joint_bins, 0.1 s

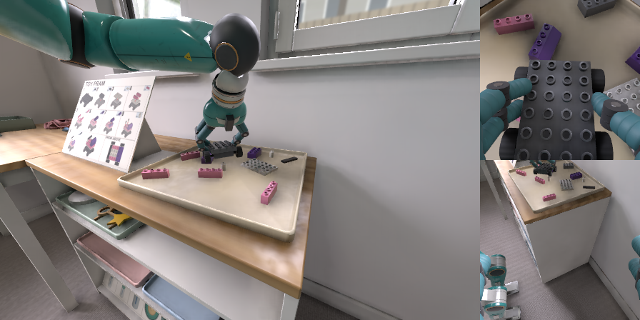R joints 17 68 44 118 128 -89 49, 364 -303 294, 22 82 -52, 97 -23 5, 126, tips 0 -75 146, 12 74 147, -12 74 147. L joints 74 77 -58 131 -132 108 34, 463 351 90, 35 52 -78, 83 -56 0, 56, tips 0 37 145, 12 -34 146, -12 -39 147. Torso joints 405. Base. Head 38 22. Camera 172 57 210, 73 57 -37, 62 -79 0

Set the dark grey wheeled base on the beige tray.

128 128 129 128 128 128 128 255 128 128 128 128 128 128 128 128 128 144 121 110 139 132 132 143 83 128 128 128 128 128 128 128 128 128 127 128 128 128 128 128
